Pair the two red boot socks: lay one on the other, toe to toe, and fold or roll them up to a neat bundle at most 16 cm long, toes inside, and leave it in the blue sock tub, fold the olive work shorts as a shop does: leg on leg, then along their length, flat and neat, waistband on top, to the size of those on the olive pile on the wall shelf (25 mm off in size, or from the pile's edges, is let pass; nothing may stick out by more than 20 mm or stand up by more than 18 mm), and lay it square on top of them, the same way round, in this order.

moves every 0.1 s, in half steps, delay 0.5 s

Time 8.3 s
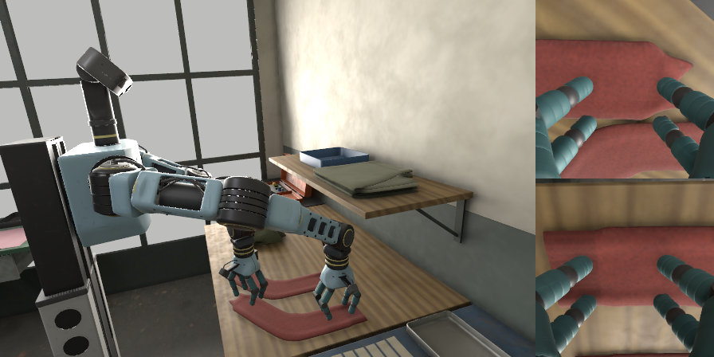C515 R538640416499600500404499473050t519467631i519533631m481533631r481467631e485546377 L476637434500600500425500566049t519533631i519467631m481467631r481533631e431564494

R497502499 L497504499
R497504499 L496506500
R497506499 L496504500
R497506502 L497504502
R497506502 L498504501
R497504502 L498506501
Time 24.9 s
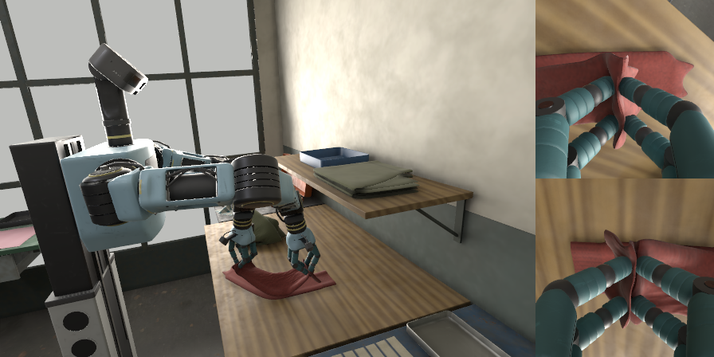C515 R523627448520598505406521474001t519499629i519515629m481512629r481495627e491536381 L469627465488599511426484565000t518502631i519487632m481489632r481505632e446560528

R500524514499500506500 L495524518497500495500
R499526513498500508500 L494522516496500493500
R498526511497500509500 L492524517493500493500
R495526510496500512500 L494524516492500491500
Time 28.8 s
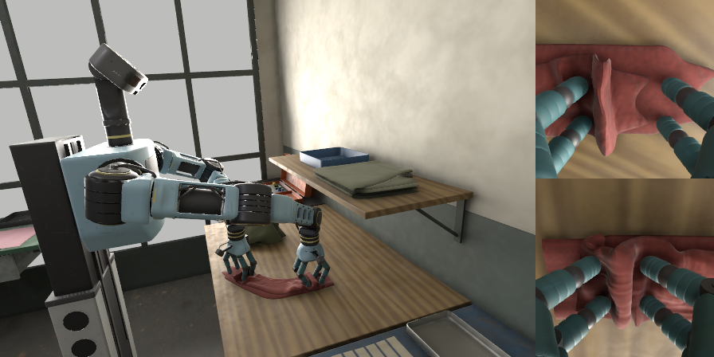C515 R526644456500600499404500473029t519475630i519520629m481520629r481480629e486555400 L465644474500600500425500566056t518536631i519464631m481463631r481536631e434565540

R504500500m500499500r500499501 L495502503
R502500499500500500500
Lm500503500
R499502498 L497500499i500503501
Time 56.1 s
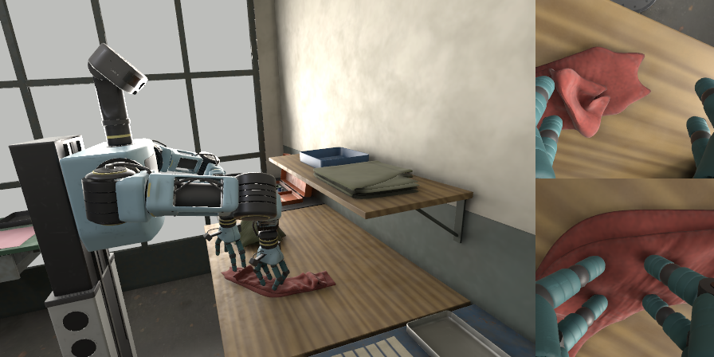C515 R493644456500600500421500561030t518477631i519523631m481523631r481477631e490548391 L457633481494600504438493578110t518563631i519437631m481437631r481563631e430559546

L502538496
L501540497
L499528498
Rm500501500 L500512500500500500500
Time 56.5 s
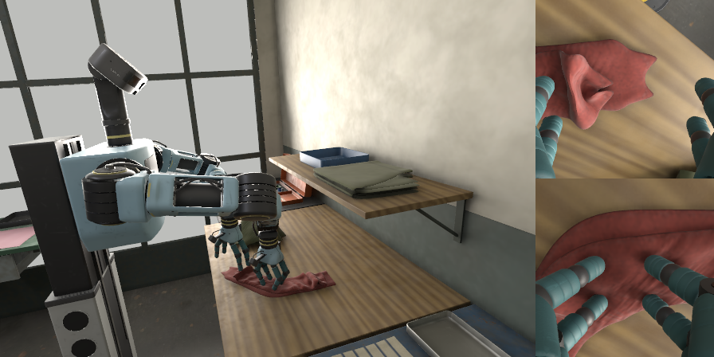C515 R493644456500600500421500561030t518477631i519523631m481523631r481477631e490548391 L458634480494600504422493563110t518563631i519437631m481437631r481563631e431560545

Rt499500500
hold
hold
L494500502
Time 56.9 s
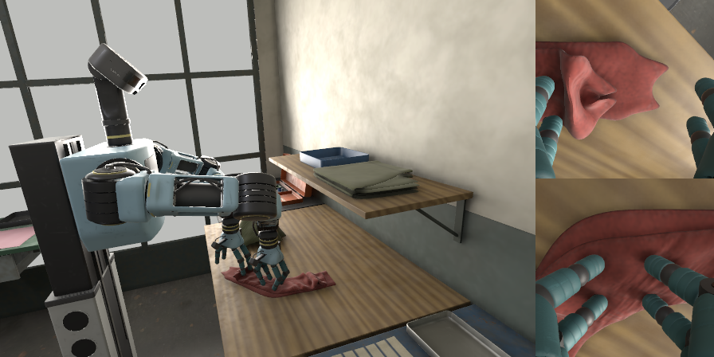C515 R493644456500600500421500561030t519477631i519523631m481523631r481477631e490548391 L459639479495600504418494557110t518563631i519437631m481437631r481563631e431563544

L489498505
Rr500499501 L484498508
L482498509
Rm500501500 L482498509501500502500
L485498510
L485498510
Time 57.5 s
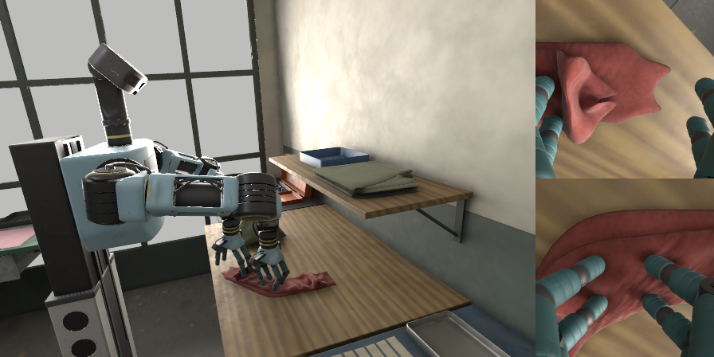C515 R493644456500600500421500561030t518477631i519523631m481523631r481477631e490548391 L459640480495600504418494557110t518563631i519437631m481437631r481563631e430564544

Rr500498500 L485500510
L483500511
L482500509
L482500509
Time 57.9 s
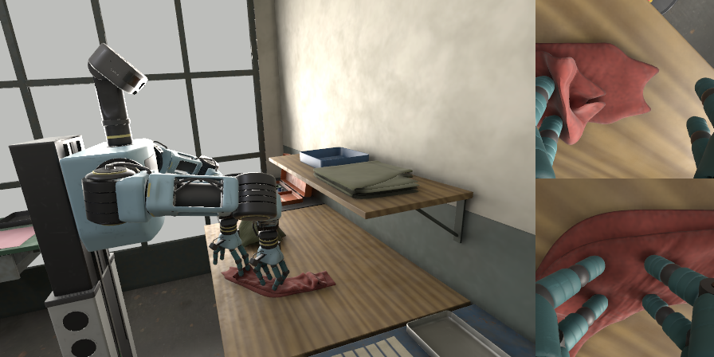C515 R493644456500600500421500561030t518477631i519523631m481523631r481477631e490548391 L456640481495600504418494557110t518563631i519437631m481437631r481563631e428563545

L484502508
L485502510
Rt501500500 L485502510
L483502511
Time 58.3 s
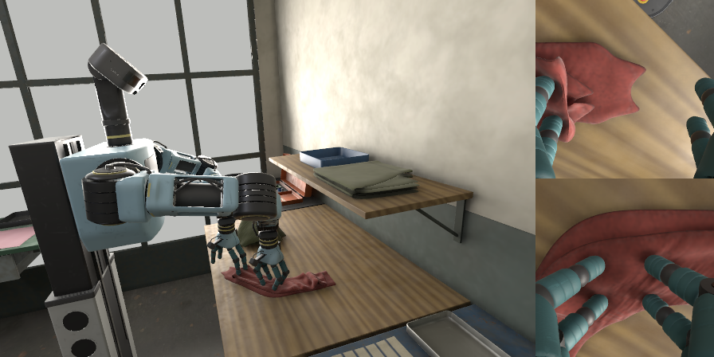C515 R493644456500600500421500562030t518477631i519523631m481523631r481477631e490548391 L454640483494600504418493557110t518563631i519437631m481437631r481563631e426563547

L483502511
L482502509
Rt500499500 L484502508
hold
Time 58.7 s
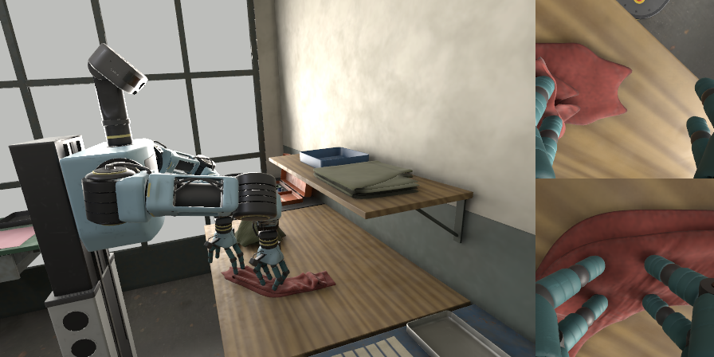C515 R493644456500600500421500561030t518477631i519523631m481523631r481477631e490548391 L451640485494600504418493557110t518563631i519437631m481437631r481563631e424563548

hold
Rt499500500 L497500499
hold
hold
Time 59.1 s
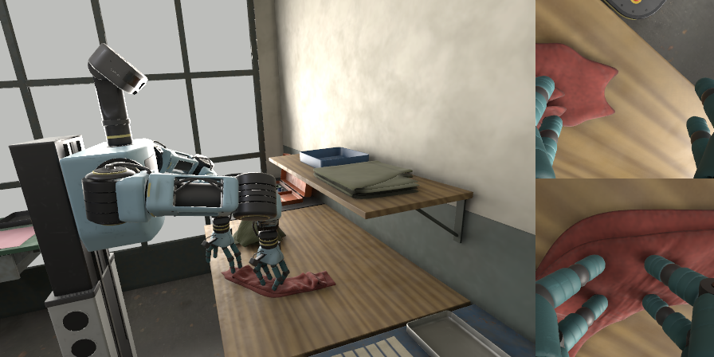C515 R493644456500600500421500561030t519477631i519523631m481523631r481477631e490548391 L449641486494600504418493557110t518563631i519437631m481437631r481563631e422562550

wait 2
L499484498t500495500i500507500m500507500r500493500
L501468497i500510500m500510500r500490500
L506458494499498498500t500495500i500504500m500505500r500495500
L511460488t500495500i500504500m500504500r500496500e513482501
L520468480498498497500t500495500i500502500m500503500r500497500
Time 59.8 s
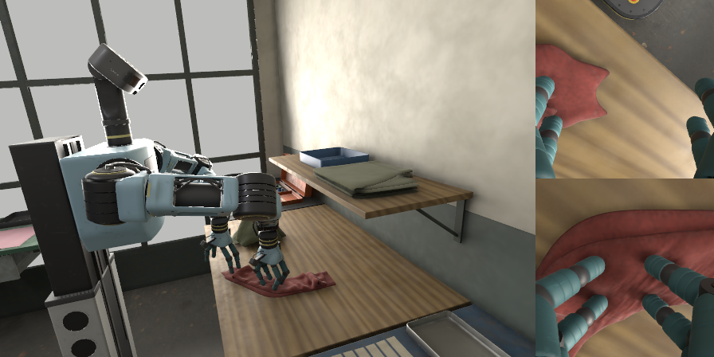C515 R493644456500600500421500561030t518477631i519523631m481523631r481477631e490548391 L447641487494600504418493557110t518563631i519437631m481437631r481563631e420562551

Rt500500501 L526474474497500495500t500497501i500505501m500506501r500495501
L531478468497500495500t500490501i500518501m500518501r500482501
L533480467496500493500t500497501i500505501m500505501r500495501
L533480467496500493500t500490500i500514500m500514500r500486500
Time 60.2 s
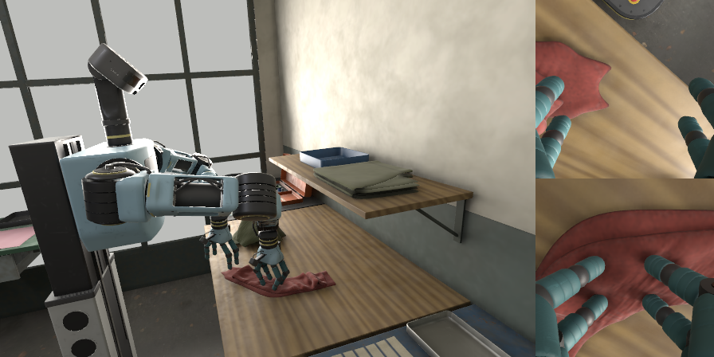C515 R493644456500600500421500561030t518477631i519523631m481523631r481477631e490548391 L448636487494600504418493557097t518557631i519444632m481444631r481556631e420561551

L531482468496500493500t500504499i500492499m500491499r500508499
Rt501499500 L523486476
hold
Li500495499
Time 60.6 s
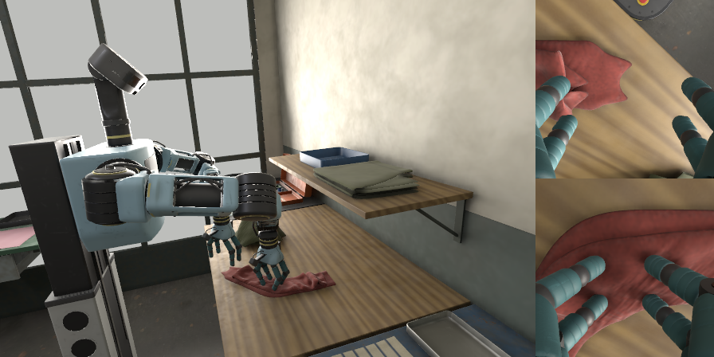C515 R493644456500600500421500561030t518477631i519523631m481523631r481477631e490548391 L452632483497600502417496556081t518550632i519453633m481453632r481547632e424559550

Rt500499500
hold
hold
hold
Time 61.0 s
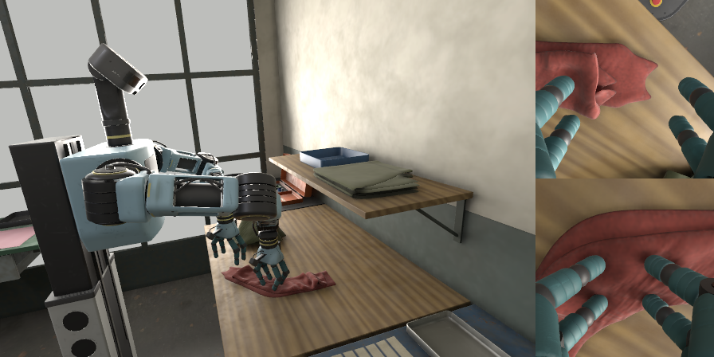C515 R493644456500600500421500561030t519477631i519523631m481523631r481477631e490548391 L457629478500600500417500556085t518551632i519450632m481450632r481549632e428560547

R498480497t500493500i500507500m500507500r500492501 L502506499t500495500i500505500m500505500r500496500
R500458496500498500500t500479499i500521500m500521499r500478500 L505510497t500489500i500511500m500511500r500490500
R505448482500492500500t500463497i500537497m500534498r500462497 L507514496500502500500t500489500r500490500
R513450465500486500500t500474499i500527499m500526499r500474498 L507516496t501500500i500500499m500500499r500501500
R518462450500480500500t500488500i500515499m500515500r500486499 L507516496t500494500i500510500m500510500r500490500
R523468440500478500500i500503500r500498500 L508516495500502500500t500497500i500504500m500504500r500497500
R525474436500476500500r500501501 L508516495t500496500r500497499
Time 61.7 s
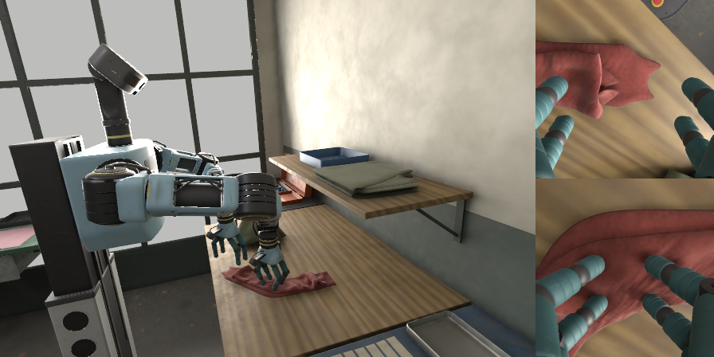C515 R493643456500600500421500561032t519476631i519524631m481524631r481476631e490548391 L457629478500600500417500556088t518552631i519448631m481447631r481552632e429560547

R526476433498474501500 L508516495500504500500t500498500i500504500m500504500r500498500
R524476434498474501500m500499500 L507516496t500490499i500516498m500516498r500485498
R524474434498474501500 L507516496t500500499i500501500m500500499r500499500
R524474434500474500500 L505516497t500502500i500497500m500497500
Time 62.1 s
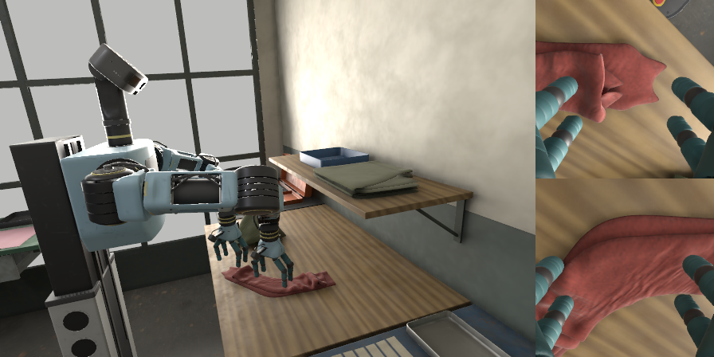C515 R495635452500600500417500556093t519445630i519554630m481553631r481446630e491542385 L459632478500600500418500557073t519545631i519455631m481455631r481546632e429561546

R526474433500474500500 L503518498r500506500
R524476434500474500500 L502518499
R524476434498474501500e486480445 L499518498
R524476434498474501500e485478450 L497518499
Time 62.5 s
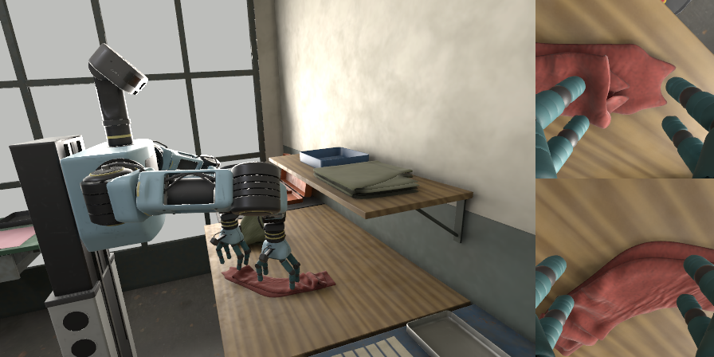C515 R499631442500600500410500544091t519447631i519554631m481554631r481447631e491539375 L460635477500600500419500558059t519538631i519463631m481463631r481539631e430562545

R524474434498474501500e483478452 L497520499i500499500
R524474434500474500500e480486446 L497520499
R524476437500476500500 L500518500
R517482456499482498500
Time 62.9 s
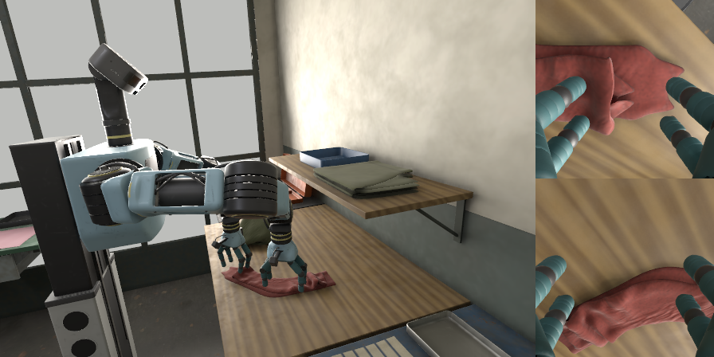C515 R504627431500600501405500530091t519447631i519554631m481553631r481447631e489536364 L461638476500600500419500559062t519540631i519461631m481461631r481539631e431563544

R508490476
L497502499
hold
L497500499500502500500
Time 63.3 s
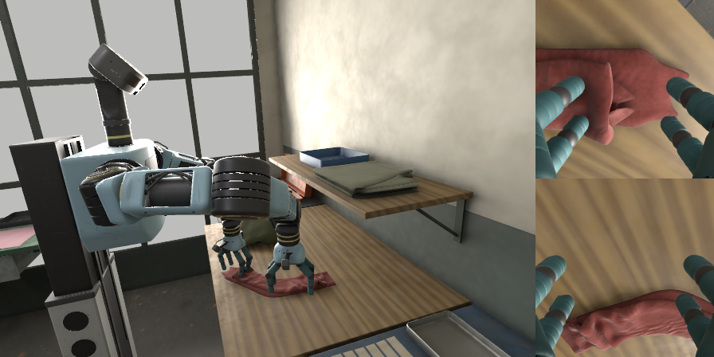C515 R508623420500600501401500515091t519447631i519554631m481553631r481447631e487532355 L461641476500600500419500559063t519540631i519461631m481460631r481540631e431565543

hold
hold
hold
L498502501
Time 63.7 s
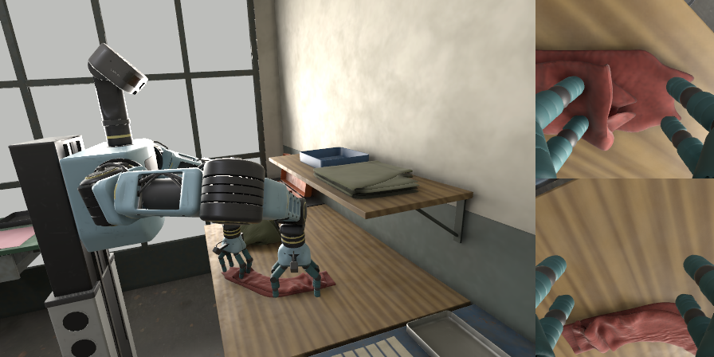C515 R511621414500600500400500507091t519447631i519554631m481553631r481447631e484532351 L461642476500600500419500559064t519540631i519460631m481460631r481540631e431565543

L498508501
L498512501
L498510501
L498508501
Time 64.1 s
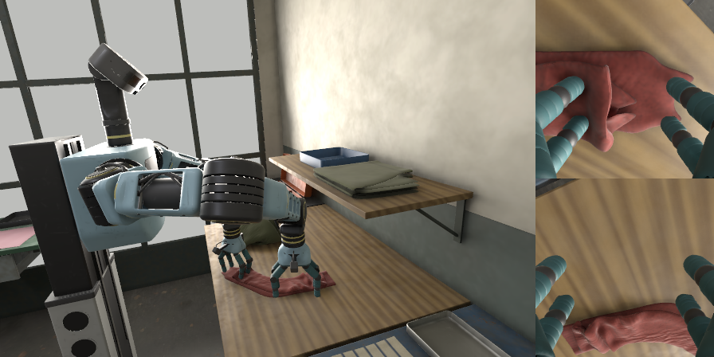C515 R511621414500600500400500507091t519447631i519554631m481553631r481447631e484532351 L461643476500600500419500559064t519540631i519460631m481460631r481540631e431565543

L498508501
L498506501502500499500
hold
Li500499500m500499500
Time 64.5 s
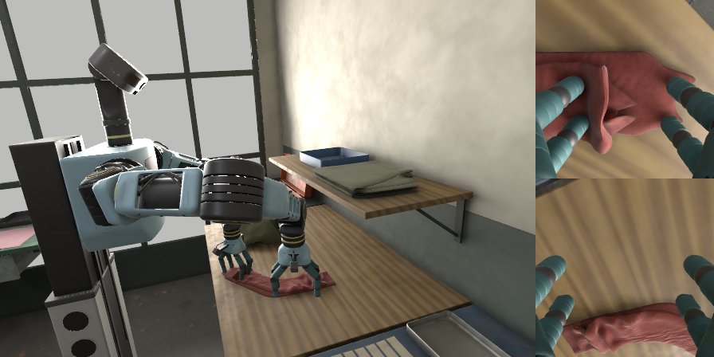C515 R511621414500600500400500507091t519447631i519554631m481553631r481447631e485532351 L461644476500600500419500559064t519540631i519460631m481460631r481540631e431566542

L498504501
hold
hold
hold
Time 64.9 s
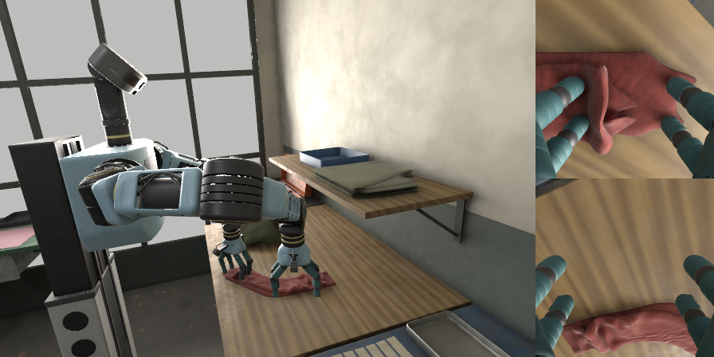C515 R510621414500600500400500507091t519447631i519554631m481553631r481447631e485532351 L461644476501600500420501559063t519540631i519461631m481460631r481540631e430566543

Lt500498499i500502500m500502500r500498500
Lt500495500i500505500m500505500r500495500
L502504499
L502504499t500495500i500505500m500505500r500495500
L503504498t500495500i500505500m500505500r500495500
L503504498t500495500i500505500m500505500r500495500
L503504498t500495500i500500501m500500501r500495500
L503504498501498502500t500495500m500499500r500495500
L505504497t500495500r500495500
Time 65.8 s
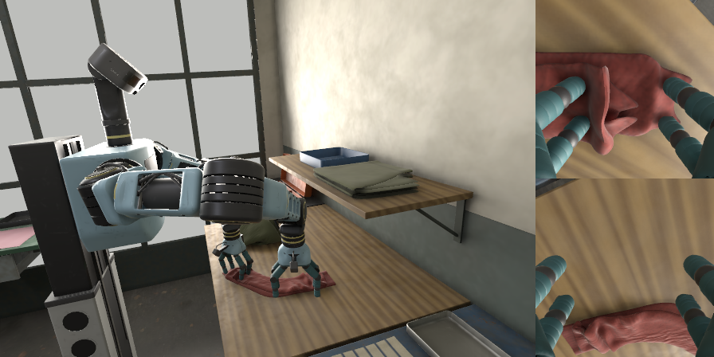C515 R510621414500600500400500507091t519447631i519554631m481553631r481447631e485532351 L462644476501600500420501559059t519537631i519462631m481462631r481537631e430566542

L505504497t500495500i500498500r500495500
L507504496501500502500t500495500r500495500
L506504494t500495500r500495500
L506504494t500495500r500495500
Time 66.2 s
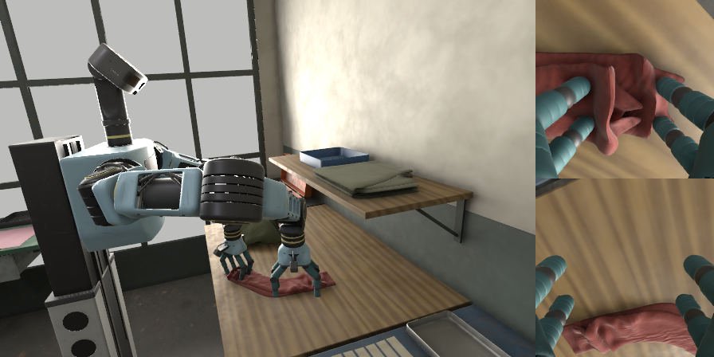C515 R510621414500600500400500507091t519447631i519554631m481553631r481447631e485532351 L463644475501600500420501559050t519531631i519466631m481466631r481532631e431566542

L504504495501500502500t500495500r500495500
L505504497t500495500r500495500
L505504497t500495500r500495500
L507504496t500495500r500495500
